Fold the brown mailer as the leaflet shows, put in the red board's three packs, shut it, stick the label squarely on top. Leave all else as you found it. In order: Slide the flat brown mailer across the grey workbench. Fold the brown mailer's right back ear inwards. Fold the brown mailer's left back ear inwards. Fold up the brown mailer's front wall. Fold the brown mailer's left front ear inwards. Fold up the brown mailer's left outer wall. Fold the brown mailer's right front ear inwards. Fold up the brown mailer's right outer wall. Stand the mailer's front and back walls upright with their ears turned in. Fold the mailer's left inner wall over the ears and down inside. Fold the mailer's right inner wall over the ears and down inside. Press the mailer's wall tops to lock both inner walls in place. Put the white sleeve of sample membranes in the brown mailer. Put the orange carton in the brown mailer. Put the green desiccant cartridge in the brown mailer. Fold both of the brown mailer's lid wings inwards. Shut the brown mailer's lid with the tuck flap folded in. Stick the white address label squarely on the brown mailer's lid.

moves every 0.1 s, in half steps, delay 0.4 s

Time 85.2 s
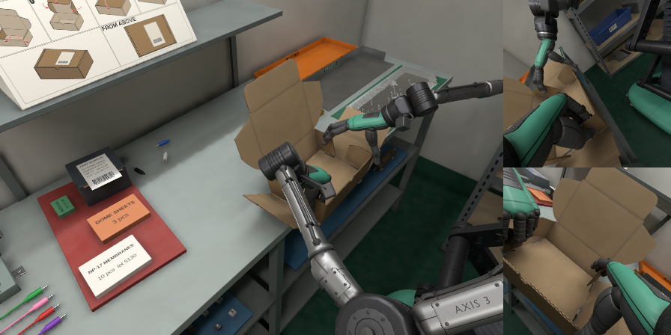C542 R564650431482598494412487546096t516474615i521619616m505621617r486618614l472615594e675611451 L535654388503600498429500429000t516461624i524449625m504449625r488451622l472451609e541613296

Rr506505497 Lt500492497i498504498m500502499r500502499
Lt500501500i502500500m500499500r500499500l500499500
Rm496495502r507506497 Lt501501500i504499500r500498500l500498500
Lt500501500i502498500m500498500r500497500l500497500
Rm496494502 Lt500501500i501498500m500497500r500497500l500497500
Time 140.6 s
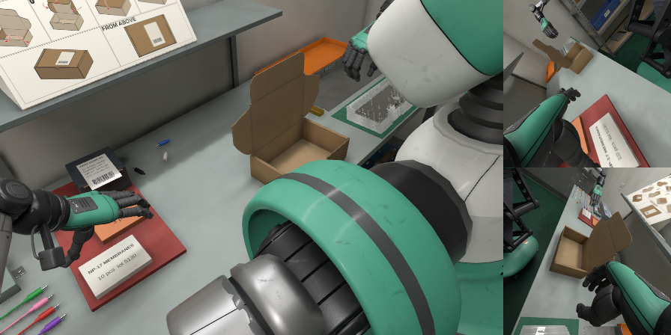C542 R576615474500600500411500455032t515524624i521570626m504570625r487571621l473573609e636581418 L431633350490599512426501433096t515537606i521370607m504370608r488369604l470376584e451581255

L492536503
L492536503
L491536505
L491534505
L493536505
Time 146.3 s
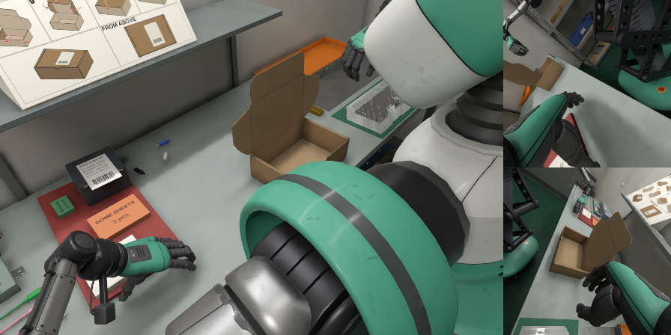C542 R575614474500600500411500455032t515524624i521570626m504570625r487571621l473573609e636581418 L450660343494599514413502452096t515528614i521384618m504382619r488381614l472388597e454587252

Lt500496502i500506502m500505502r500505503l500501501
Lt500496502i500506502m500505501r500505502l500501501
Lt500495503i500505501m500505501r500505501l500502501
Lt500495503m500506501r500505500l500503502
Lt500495502i500499499m500505500r500504500l500501501
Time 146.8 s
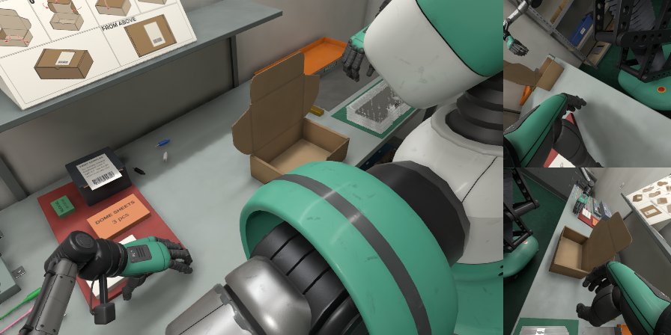C542 R575614474500600500411500455032t515524624i521570626m504570625r487571621l473573609e636581418 L450660343494599514413502452096t515520619i521392623m504391624r488390620l472396602e454587252

Lt500494502m500504499r500504500
Lm500504499r500505500l500502501
Lt500494501m500505500l500504502
Lt500492501i500491498m500506501r500505500l500505502
Lm500506500r499505500l500505502
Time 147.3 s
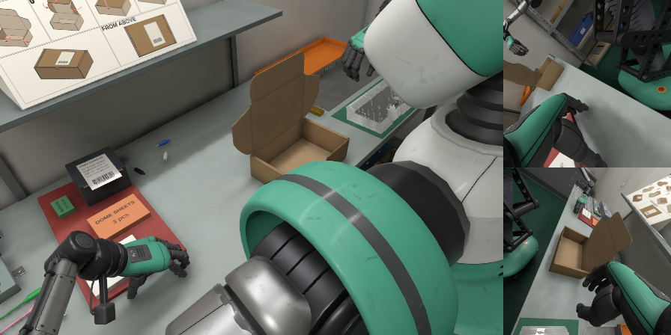C542 R575614474500600500411500455032t515524624i521570626m504570625r487571621l473573609e636581418 L450660343494599514413502452096t515513623i521405627m504400626r488398622l472399604e454587252

Lt500495500m500505500r499505500l500505502
Lt500496500m500505500r500505500l499506501
Lt500496500m500505500r500505500l499505501
Lt500496500m500505500r500505500l500503500
Lt500496500m500505500r500505500l500499499
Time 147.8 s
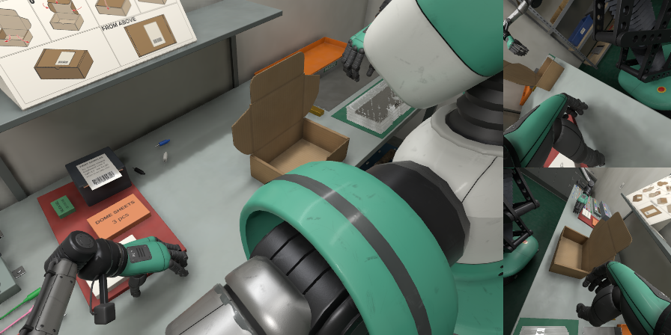C542 R575614474500600500411500455032t515524624i521570626m504570625r487571621l473573609e636581418 L450660343494599514413502452084t515503625i521400626m504408625r488406622l473408608e454587252

Lt500496500m500505500r500505500l499497498
Lt500496500m500505500r500505500l499496498
Lt500496500m500505500r500505500l499493498
Lt500496500m500505500r500505500l499492498
Lt500496500m500505500r500505500
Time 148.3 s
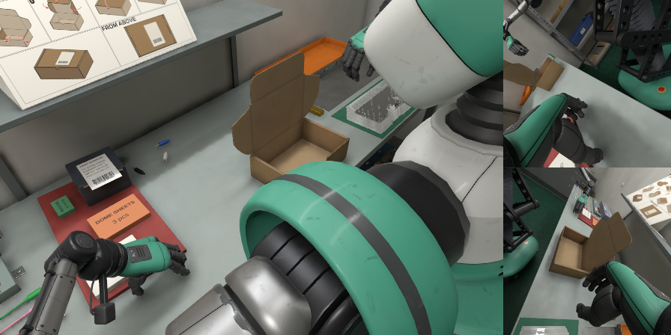C542 R575614474500600500411500455032t515524624i521570626m504570625r487571621l473573609e636581418 L450660343494599514413502452075t515496625i521398625m504416625r487414622l474418611e454587252

Lt500496500m500505500r500505500
Lt500496500m500505500r500505500
Lt500496500m500505500r500505500
Lt500496500m500505500r500505500
Lt500496500m500505500r500505500
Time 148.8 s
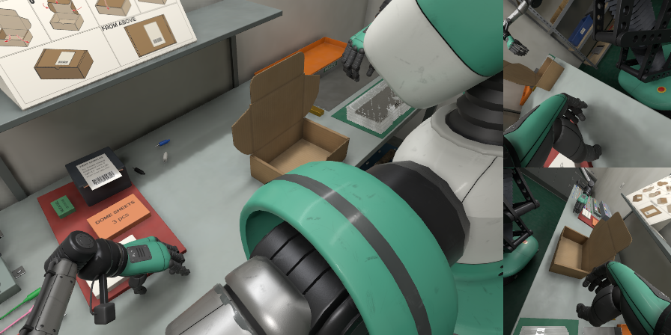C542 R575614474500600500411500455032t515524624i521570626m504570625r487571621l473573609e636581418 L450660343494599514413502452065t515491625i521398625m504424625r487422622l473411609e454587252

Lt500496500m500505500r500505500
Lt500496500m500505500r500505500
Lt500497500m500505500r500505500
Lt500496500m500505500r500505500
Lt500496500m500505500r500505500
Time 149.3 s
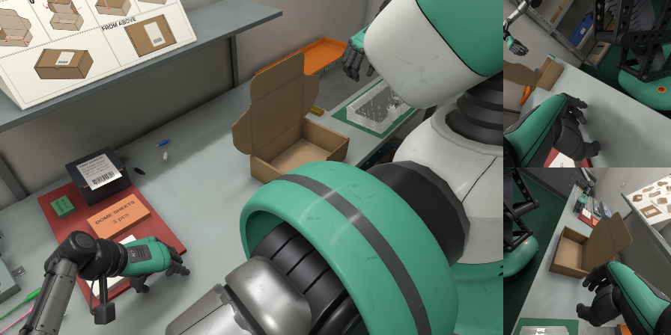C542 R575614474500600500411500455032t515524624i521570626m504570625r487571621l473573609e636581418 L450660343494599514413502452055t515485625i521398625m504432625r487430622l473410609e454587252

Lt500496500m500505500r500505500
Lt500496500m500505500r500505500
Lt500496500m500505500r500505500
Lt500496500m500505500r500506500
Lt500496500m500505500r500506500
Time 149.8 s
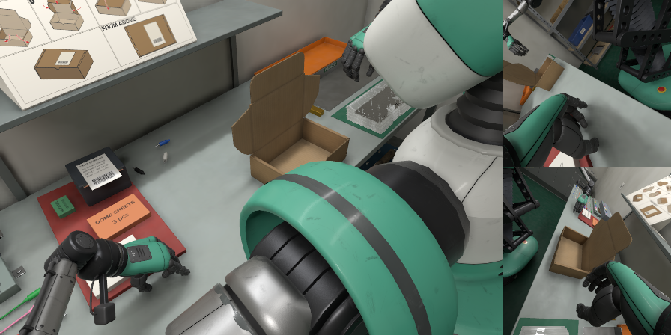C542 R575614474500600500411500455032t515524624i521570626m504570625r487571621l473573609e636581418 L450660343494599514413502452045t515479625i521398625m504440625r488438622l472410609e454587252

Lt500496500r500505500
Lt500496500
L500496500t500496500
L500484500t500496500
L500468502t500496500
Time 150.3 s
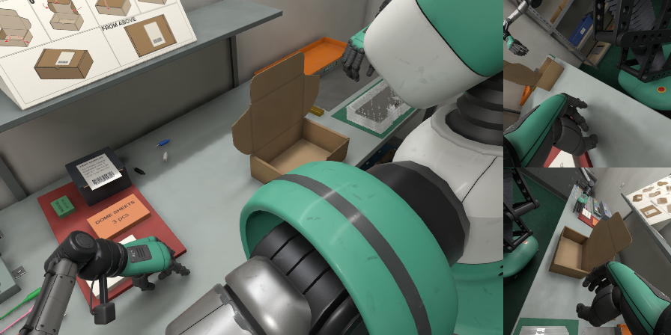C542 R575614474500600500411500455032t515524624i521570626m504570625r487571621l473573609e636581418 L450660343494599514413502452035t515473625i521398625m504448626r488446622l472410609e454587252

L509446519498498500500t499496500
L520432538498496498500t499496500
L537434559498494498500t500495500
L555448571499494496500t500495500
L568464579500494498500t500495500
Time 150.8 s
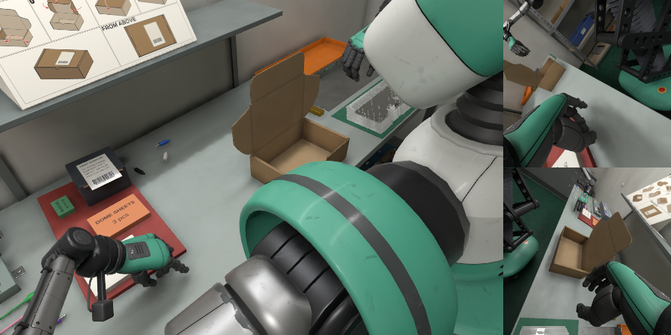C542 R575614474500600500411500455032t515524624i521570626m504570625r487571621l473573609e636581418 L450657343494599514413502451028t516467625i521398625m504450626r488449622l472410609e453584252

L574476578500494498500i500499500r500497500l500499500
L576482580502494498500t500495498i500502501m500501499r500481500
L576488580504494497500t500498499i501500500m500500499r499492500l500501500
L576492580502494498500i500503500r500506500l500504500
L576492580502494498500r500506500l500503500
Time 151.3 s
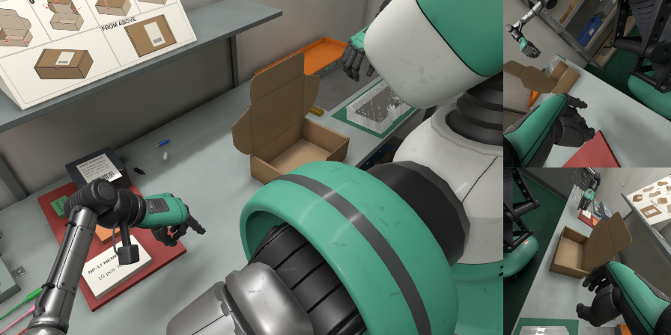C542 R575614474500600500411500455032t515524624i521570626m504570625r487571621l473573609e636581418 L461643359495599512415502447021t515460625i521398625m504450626r488449622l472410609e452594261

L574492580502494500500t500499500i500500499r500506499l500500499
L574494580502492500500r500504499l500497498
L573496582502492500500l500497498
L571494585504492499500t500501500i500495498l500492498
L569494585502492500500t500496499i500494499r500480500
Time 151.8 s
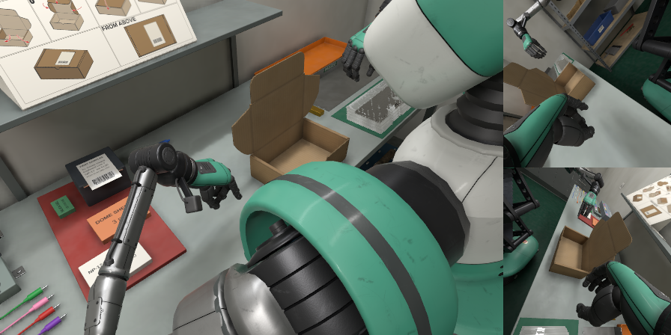C542 R575614474500600500411500455032t515524624i521570626m504570625r487571621l473573609e636581418 L482640380496599512418504443016t515458624i521404627m504449625r487445622l472417611e454609282

L567494585502492500500t501490496i500497499m500502499
L567496587502490500500t501486494i500501500m500503498
L567498587500490502500t501489495i500504501m500504498
L569500587500490502500t499501501i500498500m500502500r500499500
L569502585502488502500t498507503i500495499m500500501
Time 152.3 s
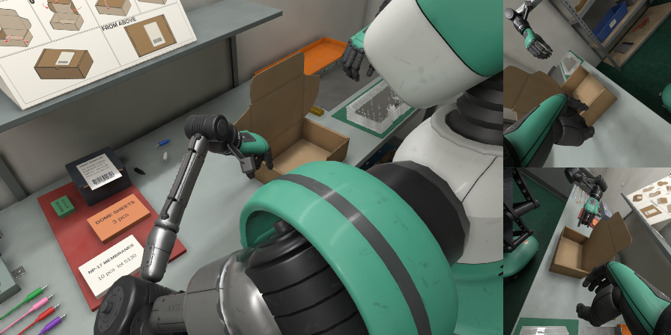C542 R575614474500600500411500455032t515524624i521570626m504570625r487571621l473573609e636581418 L501638402495599513422504437017t515457624i521403627m504449625r487444622l472412610e461615306

L571508583502488502500t499502501i500499500m500501500
L568510577500490502500t499504501i500498499m500499500
L541508549502494502500t499504502i500499500
L512504516
L498504498502498500500
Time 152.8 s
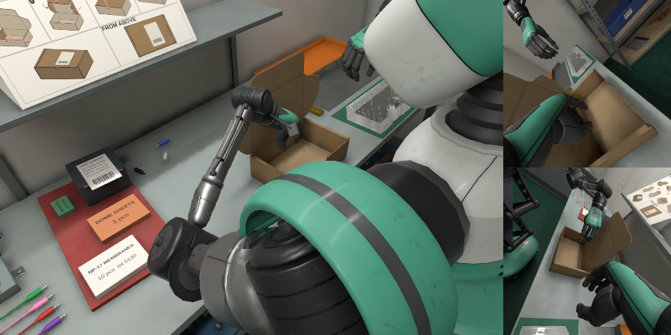C542 R575614474500600500411500455032t515524624i521570626m504570625r487571621l473573609e636581418 L519637425492599512428502430008t517449621i521401626m504451625r487428622l472410609e475614330

hold
hold
hold
hold
L500500502
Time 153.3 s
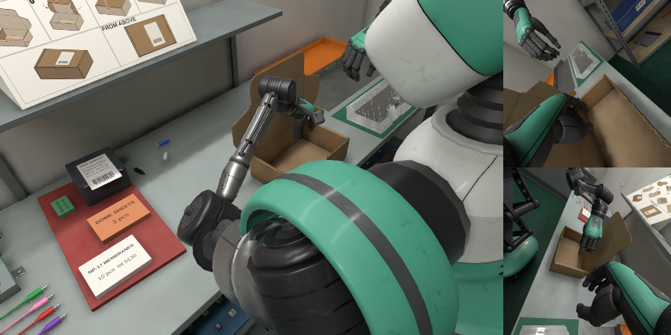C542 R575615474500600500411500455032t515524624i521570626m504570625r487571621l473573609e636581418 L529639436490599512432502427011t517451623i521399626m504451624r487428622l472410609e483611339

hold
hold
hold
hold
hold
